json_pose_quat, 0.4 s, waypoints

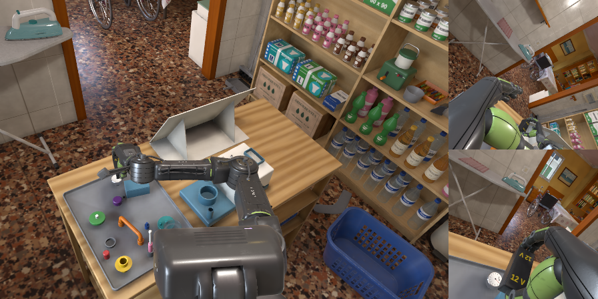R 616 -246 175, 36 -2 -93, 85 -41 34, 65, tips 15 7 125, 23 87 126, 6 87 125, -11 42 56, -22 42 51. L 483 163 433, 7 -100 0, -97 -7 25, 96, tips 15 12 123, 21 -106 124, 4 -106 125, -13 -107 122, -28 -104 102. Base. Camera -40 173 1060, 37 -60 -71, -75 -65 15
{"right": {"position": [0.616, -0.246, 0.175], "rotation": [0.109, 0.827, 0.532, 0.148], "gripper": 0.065, "thumb": [0.015, 0.007, 0.125], "index": [0.023, 0.087, 0.126], "middle": [0.006, 0.087, 0.125], "ring": [-0.011, 0.042, 0.056], "little": [-0.022, 0.042, 0.051]}, "left": {"position": [0.483, 0.163, 0.433], "rotation": [0.542, 0.575, -0.413, 0.453], "gripper": 0.096, "thumb": [0.015, 0.012, 0.123], "index": [0.021, -0.106, 0.124], "middle": [0.004, -0.106, 0.125], "ring": [-0.013, -0.107, 0.122], "little": [-0.028, -0.104, 0.102]}, "base": [0.000, 0.000, 0.000]}

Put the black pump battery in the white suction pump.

{"right": {"position": [0.537, -0.363, 0.221], "rotation": [0.138, 0.805, 0.567, 0.107], "gripper": 0.050, "thumb": [0.016, 0.029, 0.123], "index": [0.023, 0.076, 0.126], "middle": [0.006, 0.075, 0.123], "little": [-0.022, 0.041, 0.051]}, "left": {"position": [0.483, 0.162, 0.433]}}
